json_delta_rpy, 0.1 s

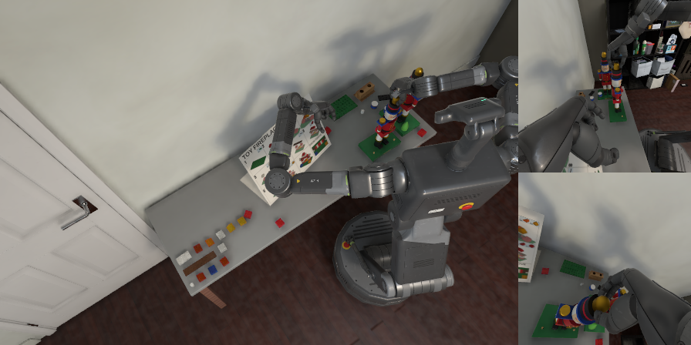R 421 -6 370, 1 1 -100, 100 10 1, 22, tips 15 27 124, 24 64 125, 6 64 125, -10 42 56, -22 42 51. L 352 298 380, -39 -33 -86, -64 77 0, 39, tips 15 -9 124, 15 -84 125, 6 -43 74, -10 -40 66, -22 -39 60. Base. Camera -483 598 1684, 46 0 -89, -15 -99 -8

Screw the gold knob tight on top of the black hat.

{"right": {"rotation": {"roll": 0.2, "pitch": -0.1, "yaw": -4.2}, "grip": 0.07, "ring": {"ring_x": 0.0, "ring_y": 0.9, "ring_z": -0.4}}}
